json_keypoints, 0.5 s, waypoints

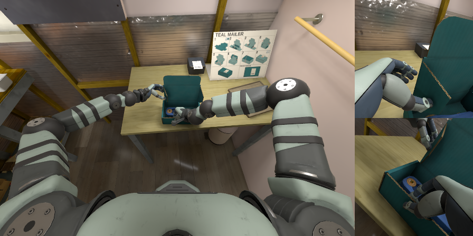R 494 13 915, -3 32 -95, 97 22 4, 0, tips 14 33 104, 17 43 104, 2 40 104, -11 37 101. L 612 74 996, 7 -85 -52, -100 -8 0, 54, tips 12 -4 104, 17 -71 105, 4 -70 105, -11 -71 102. Base. Head 0 58. Camera 120 1 1522, 53 0 -85, 0 -100 0
{"right": {"points": [497.2, -26.2, 1028.6, 483.9, 10.4, 914.7, 503.4, 14.8, 915.6], "thumb": [14.2, 33.0, 103.8], "index": [16.6, 43.1, 103.9], "middle": [2.0, 40.0, 103.6], "ring": [-10.6, 37.4, 101.4]}, "left": {"points": [603.5, 176.0, 1058.1, 575.4, 70.8, 995.7, 648.9, 77.0, 995.8], "thumb": [12.3, -4.3, 104.3], "index": [17.3, -70.9, 105.5], "middle": [3.6, -70.5, 105.3], "ring": [-10.8, -71.2, 102.2]}, "base": [0.0, 0.0, 0.000], "head": [0.001, 1.011]}

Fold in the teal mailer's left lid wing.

{"right": {"points": [497.3, -26.1, 1019.5, 483.1, 9.6, 905.3, 502.6, 13.9, 906.0], "thumb": [17.1, 64.9, 85.0], "index": [16.6, 27.1, 95.3], "middle": [4.4, 32.0, 99.1], "ring": [-9.5, 34.6, 99.8]}, "left": {"points": [600.2, 162.9, 1053.8, 578.8, 58.1, 991.7, 639.0, 63.2, 991.6], "thumb": [12.9, -12.4, 104.2], "index": [17.3, -64.6, 105.5], "middle": [3.6, -63.9, 105.3], "ring": [-10.8, -64.5, 102.3]}, "base": [0.0, -0.2, 0.000]}
